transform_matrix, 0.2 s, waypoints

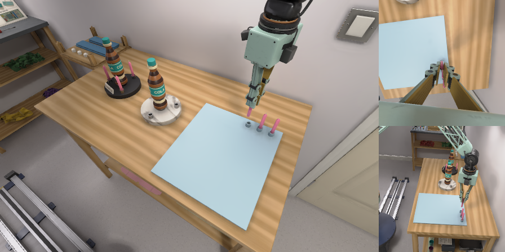R 876 -219 139, 0 0 -100, 97 -26 0, 10. Camera 365 -294 567, 53 36 -76, 53 -85 -3
matrix: 0.256 0.967 0.005 0.876 0.967 -0.256 0.001 -0.219 0.002 0.004 -1.000 0.139; gripper: 0.010

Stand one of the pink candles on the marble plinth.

matrix: 0.260 0.966 0.002 0.878 0.966 -0.260 -0.005 -0.177 -0.004 0.003 -1.000 0.147; gripper: 0.001
